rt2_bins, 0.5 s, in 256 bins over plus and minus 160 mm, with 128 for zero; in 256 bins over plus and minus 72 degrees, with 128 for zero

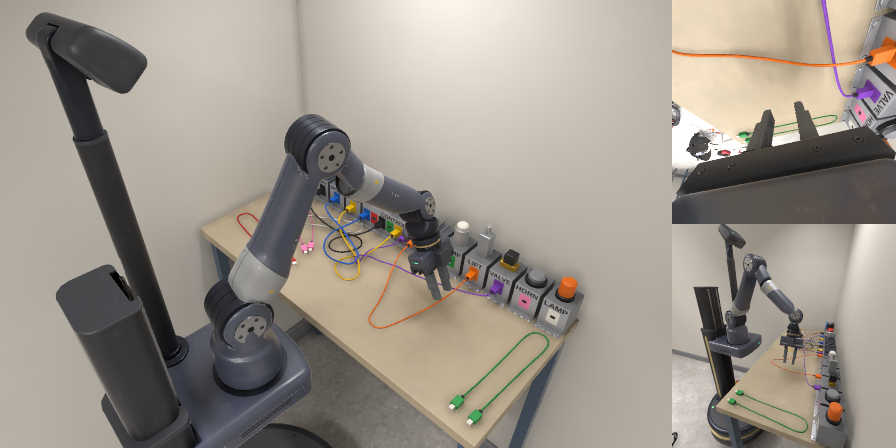R 509 -166 98, 2 -42 -91, 100 7 0, 32. Base. Camera -222 -645 939, 52 61 -60, 75 -66 -3

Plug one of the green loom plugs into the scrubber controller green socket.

0 88 62 125 128 128 69 181 128 128 128
